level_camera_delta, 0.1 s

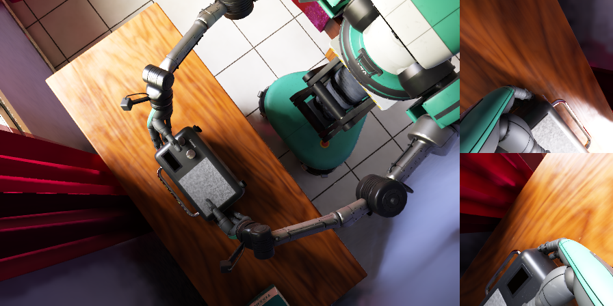R -173 1098 137, 39 38 -84, -57 82 10, 96, tips 15 -12 123, 21 110 123, 4 113 123, -12 110 121, -28 104 102. L -44 1096 -43, -67 42 61, -18 -89 42, 96, tips 15 12 123, 21 -110 123, 4 -113 123, -12 -110 121, -28 -104 102. Camera 1190, 0 99 11, 100 0 0

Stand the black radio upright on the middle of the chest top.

R510498487498498497499i500496502m500490503r500497501 L489498514503501502498i500505502m500510503r500504501
